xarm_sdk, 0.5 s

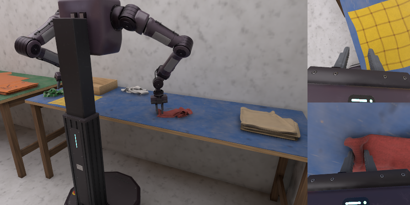R 333 -266 15, 4 -6 -100, 52 -85 7, 24. L 129 421 156, 8 46 -88, 94 -32 -8, 43. Base. Camera -869 -831 576, 84 43 -35, 45 -89 0
right.set_servo_cartesian([333.1, -266.2, 15.3, 175.8, -0.2, 31.4])
right.set_gripper_position(183)
left.set_servo_cartesian([129.2, 421.4, 155.9, -174.6, -27.5, 68.8])
left.set_gripper_position(333)
base.move(0.0, 0.0, 0.0)

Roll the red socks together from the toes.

right.set_servo_cartesian([331.8, -265.4, 14.1, 175.8, -0.2, 31.3])
right.set_gripper_position(122)
left.set_servo_cartesian([129.5, 421.2, 155.9, -174.6, -27.5, 68.8])
base.move(0.1, 0.1, 0.0)
